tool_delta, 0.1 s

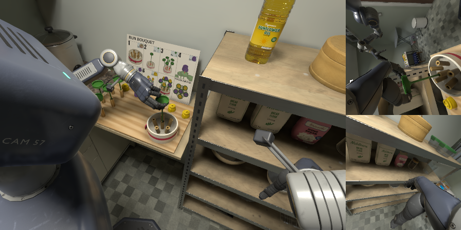R 274 413 180, -3 99 17, 86 -7 51, 96, tips 15 -12 123, 21 106 124, 4 106 125, -13 107 122, -28 104 102. L -33 479 538, 78 59 21, -27 1 96, 51, tips 15 -14 124, 24 -79 125, 7 -80 125, -10 -43 56, -22 -42 51. Base. Camera 699, 2 72 69, 100 -3 0

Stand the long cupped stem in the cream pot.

R500500500500500500500t500500500 L500500500500500500486t500497500i500502500m500501500r500501500l501500500 B500500500
